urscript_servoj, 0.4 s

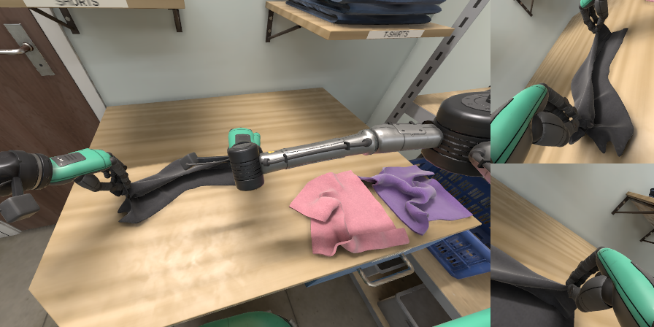R joints 99 40 -105 123 20 -87 103, 538 -86 862, 37 -6 -93, 91 -16 38, 0, tips 12 48 120, 17 57 125, 4 57 126, -13 51 122, -28 52 109. L joints 83 82 -82 124 86 -37 -5, 479 202 862, 12 -12 -99, -70 70 -17, 0, tips 16 -49 121, 22 -58 127, 3 -51 124, -12 -48 122, -27 -50 110. Torso joints 187. Base. Head -12 36. Camera 170 -18 1231, 66 -17 -73, -20 -98 4
servoj([1.7208, 0.6952, -1.8269, 2.1421, 0.3538, -1.5218, 1.7985]) # right
rq_move(255) # right
set_thumb([0.012, 0.048, 0.120]) # right
set_index([0.017, 0.057, 0.125]) # right
set_middle([0.004, 0.057, 0.126]) # right
set_ring([-0.013, 0.051, 0.122]) # right
set_little([-0.028, 0.052, 0.109]) # right
servoj([1.4459, 1.4307, -1.4298, 2.1645, 1.4932, -0.6374, -0.0813]) # left
rq_move(255) # left
set_thumb([0.016, -0.049, 0.121]) # left
set_index([0.022, -0.058, 0.127]) # left
set_middle([0.003, -0.051, 0.124]) # left
set_ring([-0.012, -0.048, 0.122]) # left
set_little([-0.027, -0.050, 0.110]) # left
set_torso([0.187])
set_base([0.000, 0.000, 0.0000])
set_head([-0.2105, 0.6295])

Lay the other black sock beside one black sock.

servoj([1.7048, 0.7211, -1.8557, 2.1910, 0.3663, -1.5282, 1.8218]) # right
set_thumb([0.019, 0.070, 0.109]) # right
set_index([0.019, 0.038, 0.117]) # right
set_middle([0.005, 0.048, 0.121]) # right
servoj([1.4105, 1.4551, -1.4545, 2.2263, 1.3998, -0.6254, -0.0072]) # left
set_thumb([0.019, -0.071, 0.108]) # left
set_index([0.020, -0.035, 0.117]) # left
set_middle([0.004, -0.045, 0.121]) # left
set_base([0.000, 0.000, 0.0001])
